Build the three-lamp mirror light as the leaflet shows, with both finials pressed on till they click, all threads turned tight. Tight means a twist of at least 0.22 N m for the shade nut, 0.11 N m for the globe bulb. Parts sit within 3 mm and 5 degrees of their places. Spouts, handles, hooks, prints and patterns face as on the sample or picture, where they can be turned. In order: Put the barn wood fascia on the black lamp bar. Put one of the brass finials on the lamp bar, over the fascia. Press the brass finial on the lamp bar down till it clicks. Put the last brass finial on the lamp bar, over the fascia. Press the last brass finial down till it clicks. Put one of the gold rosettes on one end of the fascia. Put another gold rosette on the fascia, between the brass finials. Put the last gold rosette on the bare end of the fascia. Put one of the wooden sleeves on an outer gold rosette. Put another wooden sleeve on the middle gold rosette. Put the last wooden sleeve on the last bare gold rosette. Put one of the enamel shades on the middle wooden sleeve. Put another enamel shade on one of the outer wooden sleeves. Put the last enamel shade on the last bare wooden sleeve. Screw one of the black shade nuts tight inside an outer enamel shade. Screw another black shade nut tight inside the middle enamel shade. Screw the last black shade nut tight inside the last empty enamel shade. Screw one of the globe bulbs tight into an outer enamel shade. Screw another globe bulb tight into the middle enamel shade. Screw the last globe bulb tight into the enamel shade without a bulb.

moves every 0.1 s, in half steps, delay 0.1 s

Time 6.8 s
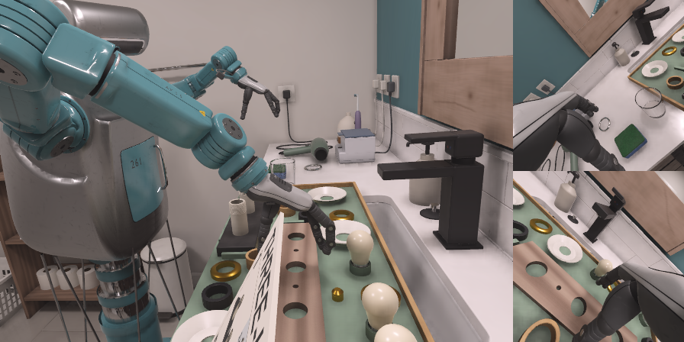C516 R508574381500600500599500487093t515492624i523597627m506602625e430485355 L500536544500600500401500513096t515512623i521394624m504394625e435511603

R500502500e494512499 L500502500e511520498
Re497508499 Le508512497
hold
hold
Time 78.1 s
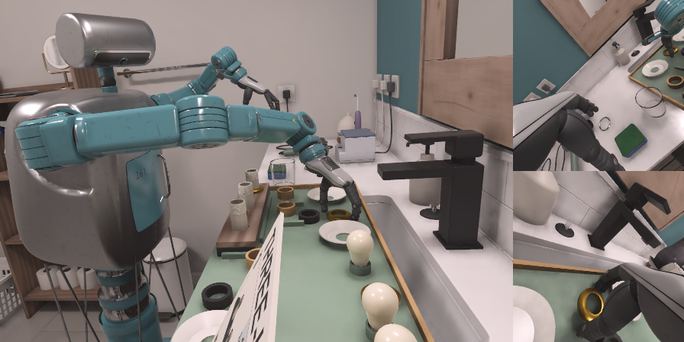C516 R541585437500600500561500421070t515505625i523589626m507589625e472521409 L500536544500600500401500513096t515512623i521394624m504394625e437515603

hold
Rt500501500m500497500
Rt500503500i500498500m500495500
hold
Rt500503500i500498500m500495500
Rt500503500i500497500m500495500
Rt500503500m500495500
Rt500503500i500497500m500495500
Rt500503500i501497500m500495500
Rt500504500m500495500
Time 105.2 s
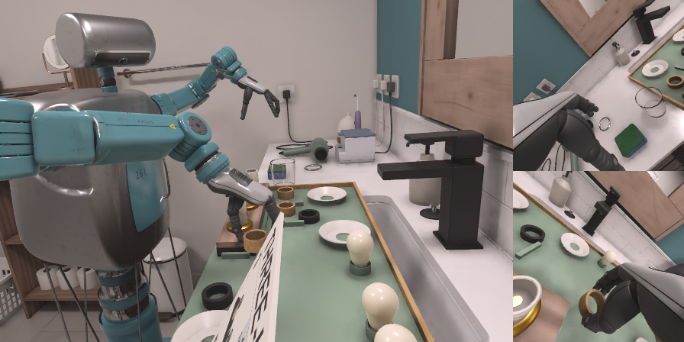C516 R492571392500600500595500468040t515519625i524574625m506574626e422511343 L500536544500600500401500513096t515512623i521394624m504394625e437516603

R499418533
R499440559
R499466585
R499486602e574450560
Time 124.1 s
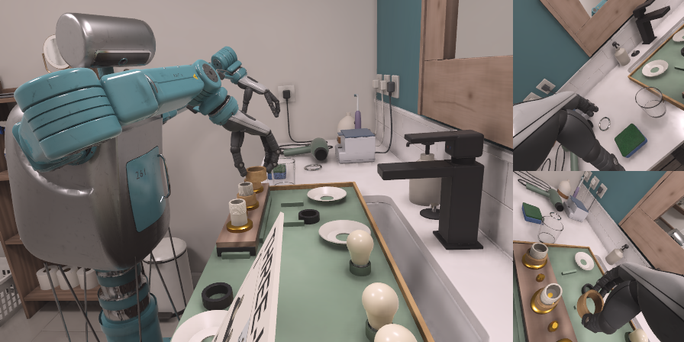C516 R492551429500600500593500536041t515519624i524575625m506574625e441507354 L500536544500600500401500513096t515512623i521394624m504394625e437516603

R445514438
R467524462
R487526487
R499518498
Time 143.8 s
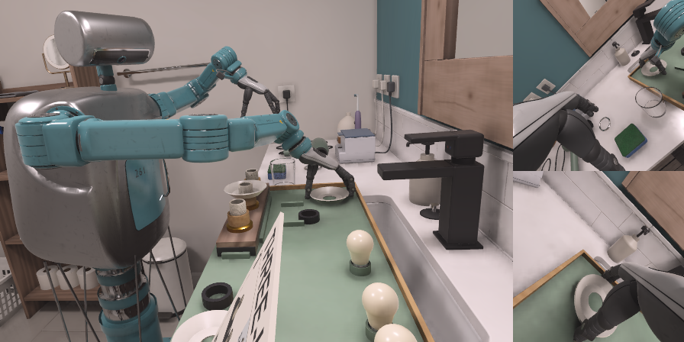C516 R540585469500600500599500488096t516499626i521615619m504614621e471528413 L500536544500600500401500513096t515512623i521394624m504394625e437515603

R500444500
R500422500
R500408500
R496404500
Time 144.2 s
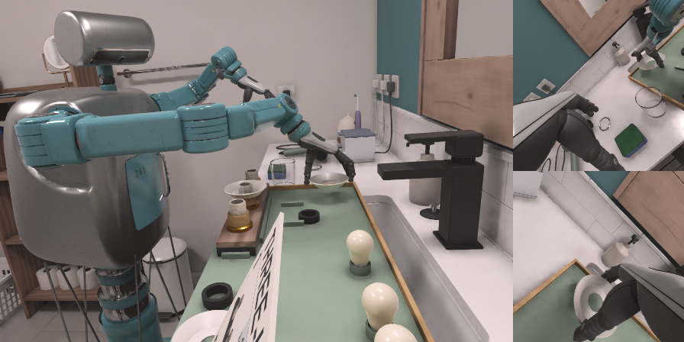C516 R540572469500600500599500488096t516499626i521615619m504614621e472523412 L500536544500600500401500513096t515512623i521394624m504394625e437515603

R474414504e496448490
R447432509
R419458513
R402480516
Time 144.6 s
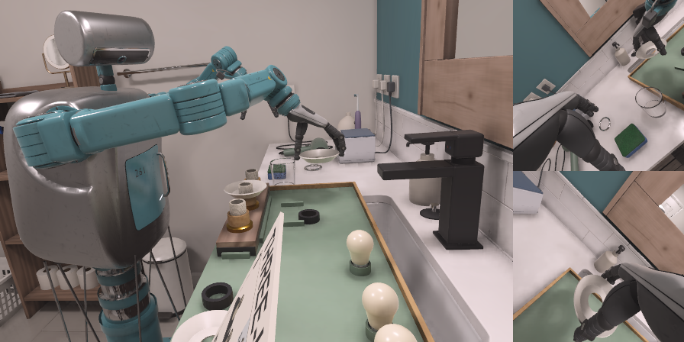C516 R532555470500600500599500488096t516499626i521615619m504614621e471513410 L500536544500600500401500513096t515512623i521394624m504394625e437515603

R395492516
R392498515e497486488
R390500516e498488497
R393504517499502503500e499492503
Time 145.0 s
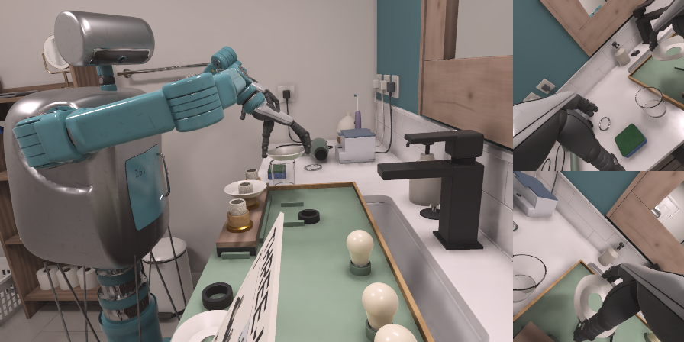C516 R510553473501600500599499488096t516499626i521615619m504614621e470511405 L500536544500600500401500513096t515512623i521394624m504394625e437515603

R402510516e497480511
R412518514e497476514
R440524509e498488513
R470524504
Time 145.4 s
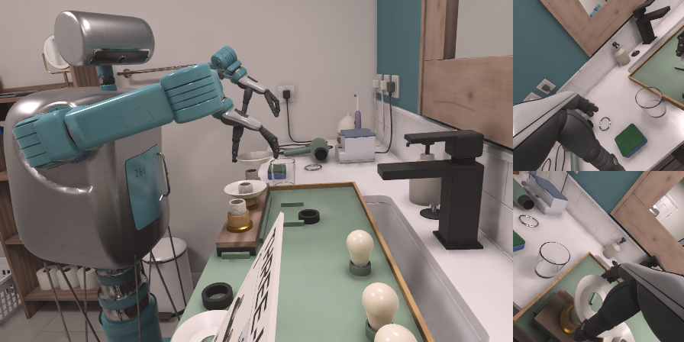C516 R490556476501600500599499487096t516499626i521615619m504614621e470507406 L500536544500600500401500513096t515512623i521394624m504394625e437515603

R491516501
R498506501
hold
hold
R502506499503500501500
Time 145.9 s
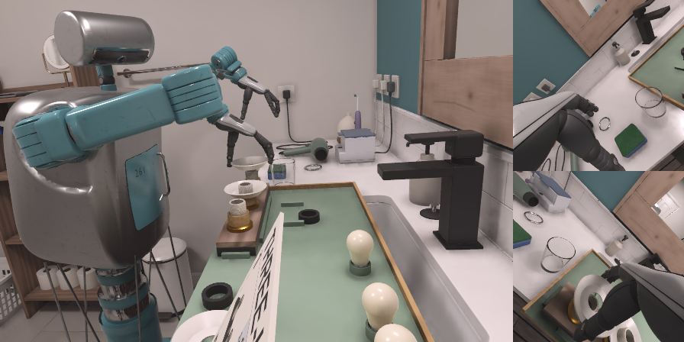C516 R488558477500600499599500487096t516499626i521615619m504614621e470507407 L500536544500600500401500513096t515512623i521394624m504394625e437515603

R503512498506500501500
R503516498
R503518501
R501524502
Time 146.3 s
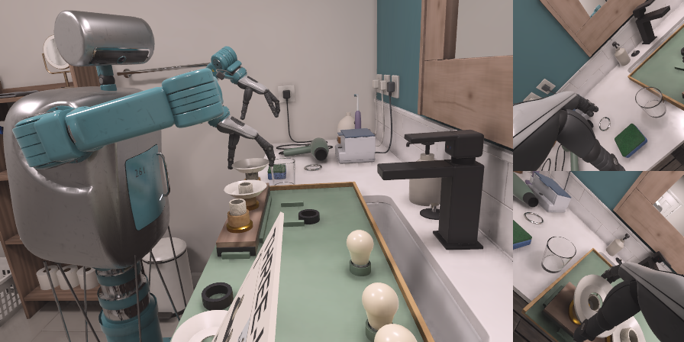C516 R488561476499600502599501487096t516499626i521615619m504614621e470509406 L500536544500600500401500513096t515512623i521394624m504394625e437515603

R498528501
R500524500
R500518500
R500510500
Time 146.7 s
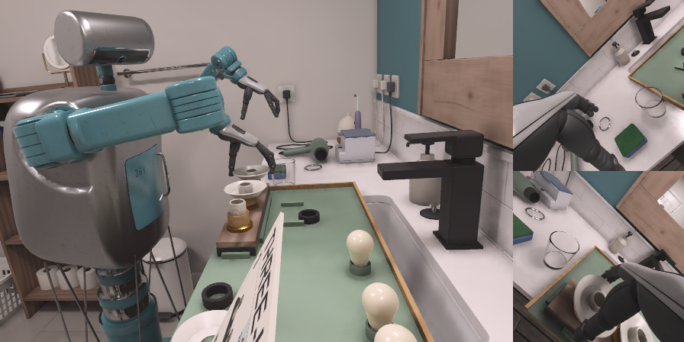C516 R488566477499600502599501487096t516499626i521615619m504614621e471512406 L500536544500600500401500513096t515512623i521394624m504394625e437515603

hold
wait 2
Rt500503500i500498501m500499500
R500500500500498500500t500499500i500500501m500500501
Ri500501499m500501499
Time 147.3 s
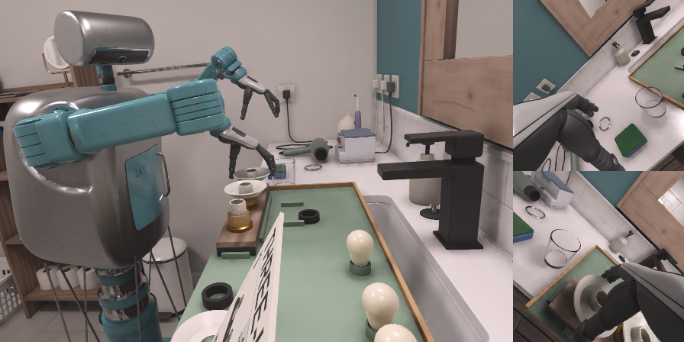C516 R488567477499600502599501487096t516499626i521615619m504614621e471513406 L500536544500600500401500513096t515512623i521394624m504394625e437515603

Rt500499500i500501498m500502498
Rt500499500i500502498m500503498
Rt500498500i500503498m500503498
R502498499t500487494i500508494m500508494
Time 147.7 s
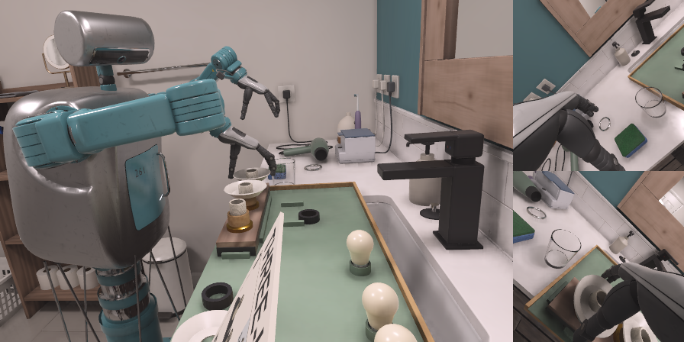C516 R488567477499600502599501488096t516497626i522616618m504617619e471513406 L500536544500600500401500513096t515512623i521394624m504394625e437515603

Rt498482492i500506495m500506495
R504496500t497484492i500502498m500503498
R507494500t498490495i500498502m500498502
R507488500i500496503m501496503
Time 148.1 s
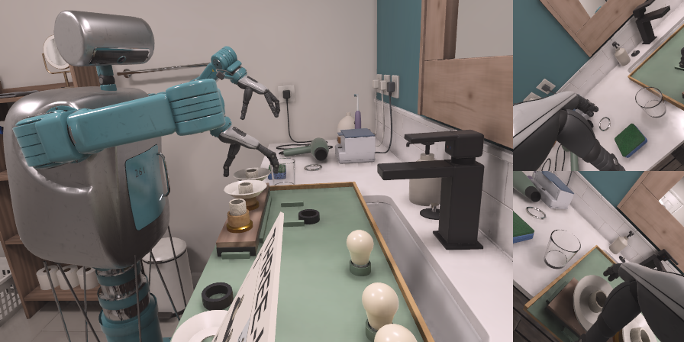C516 R489567477499600502599501488096t514481619i522623613m504623614e471513406 L500536544500600500401500513096t515512623i521394624m504394625e437515603

R506482499t502498499i500496503m501496503
R503474498
R501468494m500499501
R497458476
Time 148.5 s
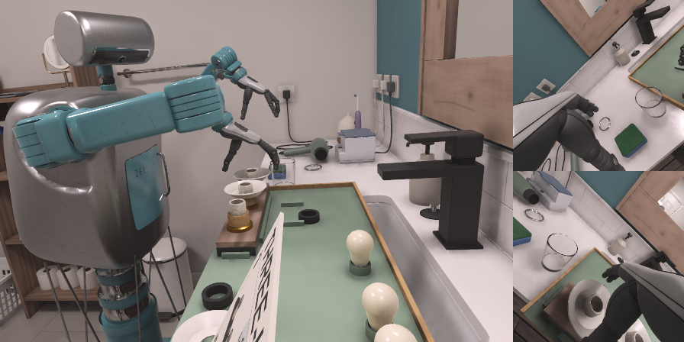C516 R490563476499600502599501488096t515476616i521618616m504619618e470511405 L500536544500600500401500513096t515512623i521394624m504394625e437515603

R493450450e486466450
R490462419
R487482400
R487496391
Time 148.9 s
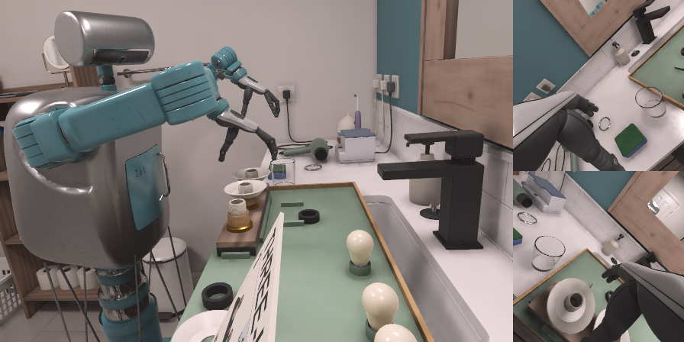C516 R489554466499600502599501488096t516477617i521618617m504619618e468506395 L500536544500600500401500513096t515512623i521394624m504394625e437515603

R487500388
R487500388497500499500e440508391
R486500389e429508396
R486500389e418512400
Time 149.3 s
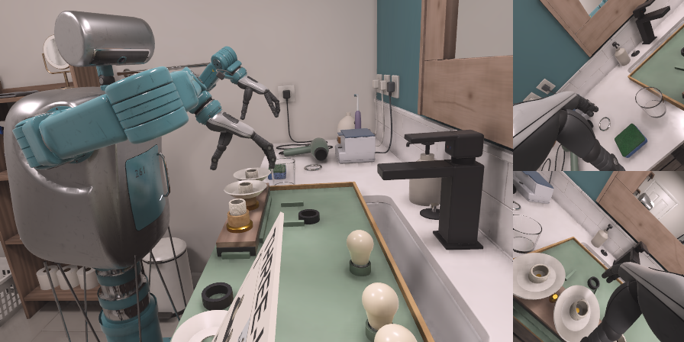C516 R486554443500600502599500488096t516477617i521618617m504619618e457508371 L500536544500600500401500513096t515512623i521394624m504394625e437515603

R487500388
R487500388
R487500388
R487500388
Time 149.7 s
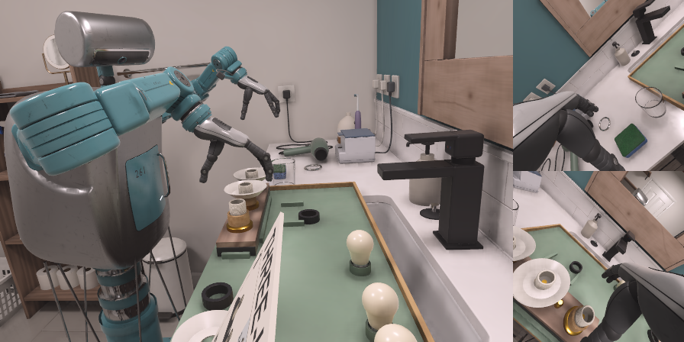C516 R483554419500600501599500489096t516477617i521618617m504619618e437512351 L500536544500600500401500513096t515512623i521394624m504394625e437515603

R487500388
R486500389
R486500389
R487500388
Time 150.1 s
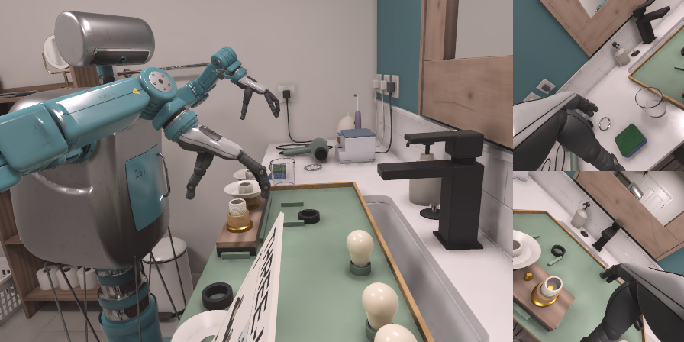C516 R480554395500600501599500489096t516477617i521618617m504619618e412518339 L500536544500600500401500513096t515512623i521394624m504394625e437515603

R487500388497502499500
R487500388
R487500388
R487504388
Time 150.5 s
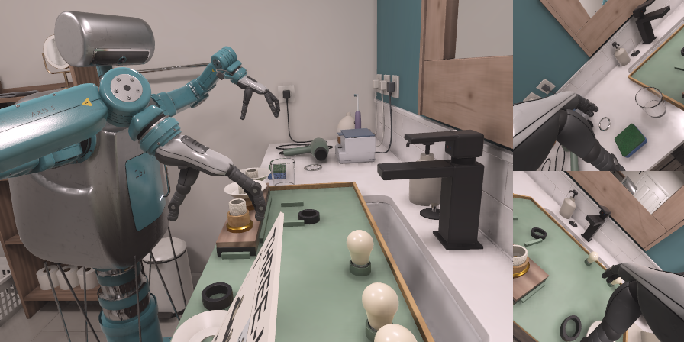C516 R477554371500600501599500488096t516477617i521618617m504619618e391521337 L500536544500600500401500513096t515512623i521394624m504394625e437515603

R486512393
R489534413e464512506
R493558436e474512504
R498576466e480508503
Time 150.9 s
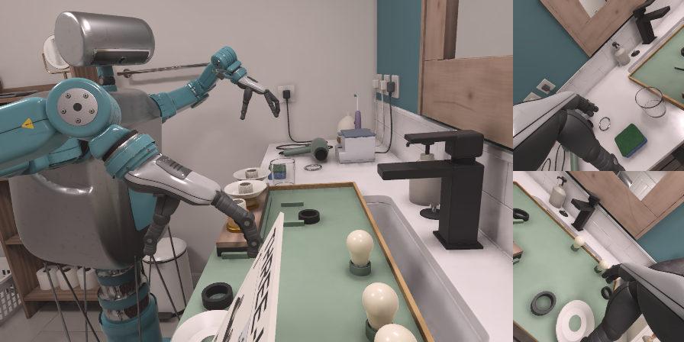C516 R474557349500600501599500488096t516477617i521618617m504619618e380523339 L500536544500600500401500513096t515512623i521394624m504394625e437515603

R498580489e489502502
R498564501
R501542502
R500520500
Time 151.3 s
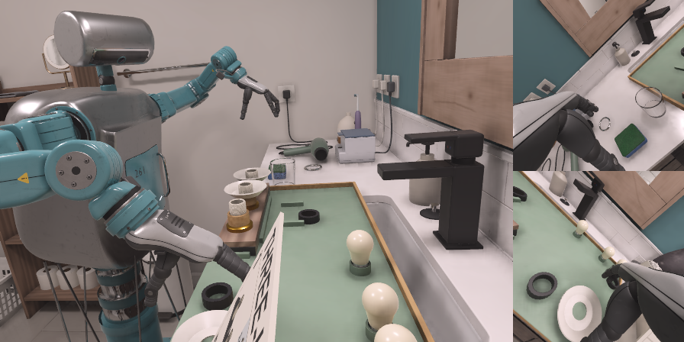C516 R474572345500600501599500488096t516477617i521618617m504619618e378524339 L500536544500600500401500513096t515512623i521394624m504394625e437515603

hold
hold
R501500502
Rt500500501i500497502m500496502
R501506502t500504502i500495503m500495503
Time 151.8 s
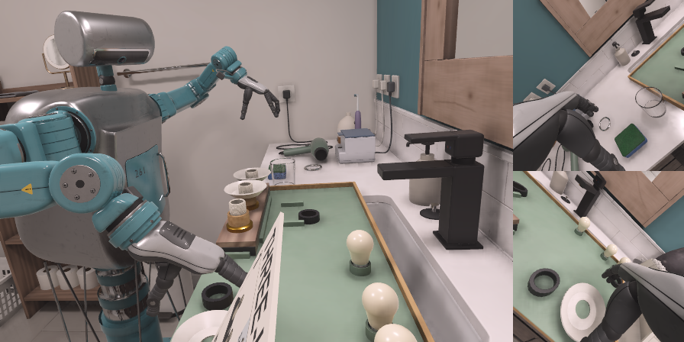C516 R474575345500600500599500488096t516477617i521618617m504619618e378524339 L500536544500600500401500513096t515512623i521394624m504394625e437515603

R501512502t500504502
R501518502t500503501i500499500m500499500
R499522503t500499500i500499501m500499501
R499528503498500501500t499500500i499500500m500499500
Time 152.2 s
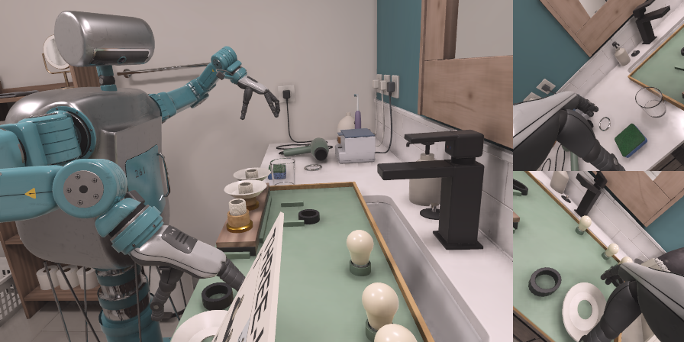C516 R474577345500600500599500488096t515480619i521613619m504614621e378524339 L500536544500600500401500513096t515512623i521394624m504394625e437515603

R501534502t500504501i500497501m500497501
R500530500t500500499i500501500m499500500
R500522500t500504501i500497501m500499500
Rt500507503i500494503m500497501
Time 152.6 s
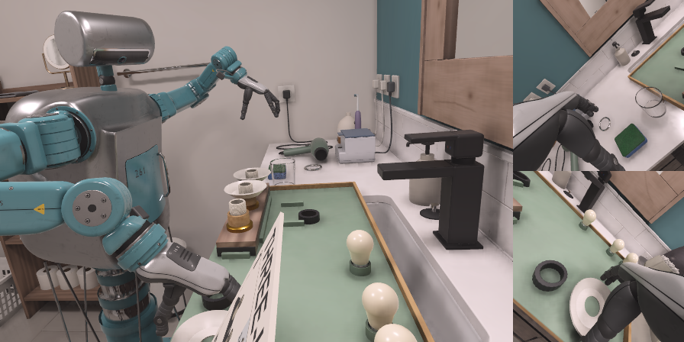C516 R474584346499600500599500488096t515482619i521612620m504612621e379524339 L500536544500600500401500513096t515512623i521394624m504394625e437515603

Rt500498499i500501500m500501500
Rt500501500i500499500m500500501
Rt500496499i500503499m500502500
Rt500500501i500502499
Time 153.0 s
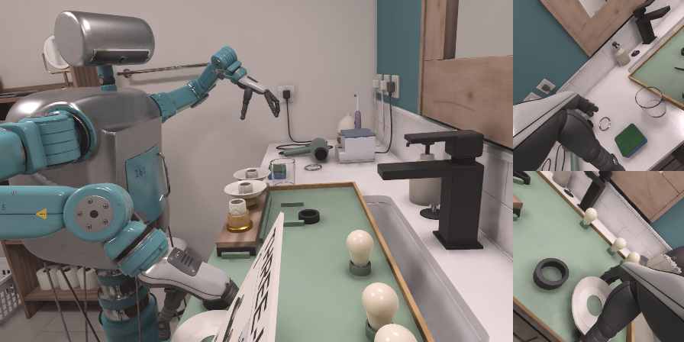C516 R474585346500600500599500488096t515483619i521611621m504612622e380524339 L500536544500600500401500513096t515512623i521394624m504394625e437515603

Rt501509503
Rt501507503
Rt502508503
Rt501511503
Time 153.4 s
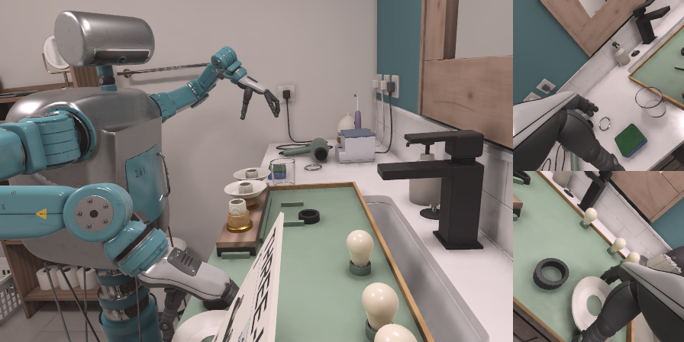C516 R474585346500600500599500488096t516489622i521613620m504613622e380524339 L500536544500600500401500513096t515512623i521394624m504394625e437515603

Rt500511503
Rt499511502
R500502500t499512502
Rt498512502
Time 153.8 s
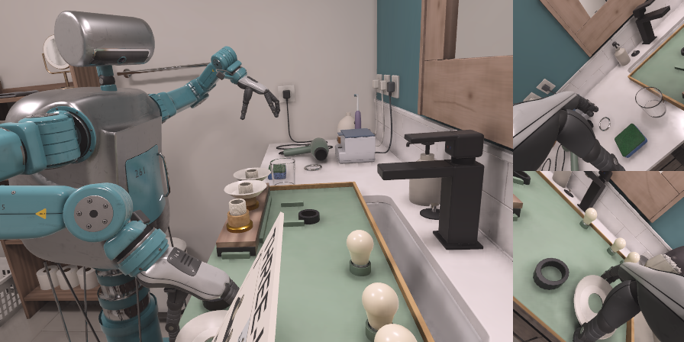C516 R474585346500600500599500488096t516499625i521614620m504614622e379524339 L500536544500600500401500513096t515512623i521394624m504394625e437515603

Rt498512502
Rt498512501
Rt499513501
Rt500512501m500495501
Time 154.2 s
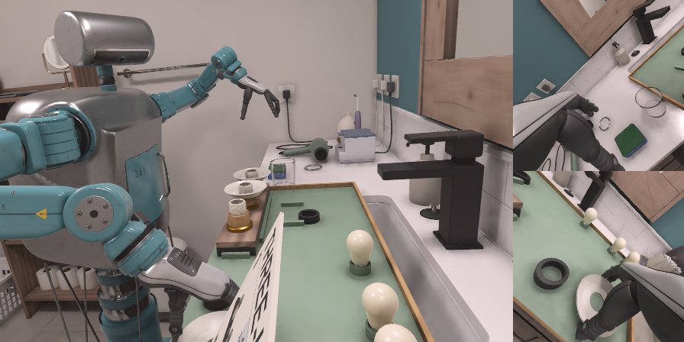C516 R474585346500600500599500488096t514503626i521616618m504617621e380524339 L500536544500600500401500513096t515512623i521394624m504394625e437515603

R500498500
R500488500
R500472500
R501446502
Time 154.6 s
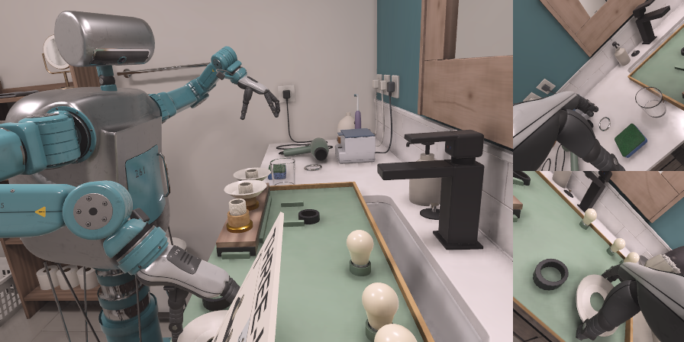C516 R474583346499600500599501488096t514503626i521617618m504617620e379524339 L500536544500600500401500513096t515512623i521394624m504394625e437515603

R501426509499502498500
R503426538500504500500
R505436570500508500500
R509450591500508500500
